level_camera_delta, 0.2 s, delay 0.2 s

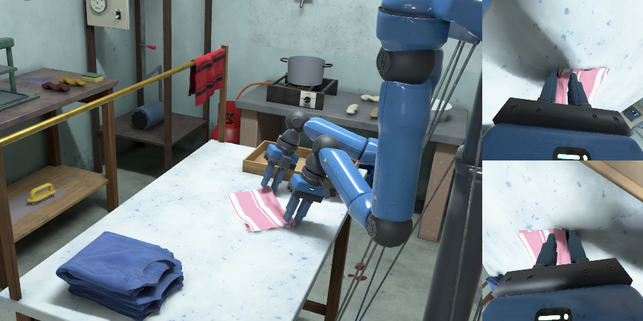R 125 734 1536, -33 94 -11, 91 35 24, 26. L 180 734 1324, -33 94 -6, -91 -33 -26, 24. Base. Camera 759, 2 39 92, 100 -5 0

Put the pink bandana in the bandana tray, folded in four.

R518501505505499482500 L519501505505501481503 B500500500
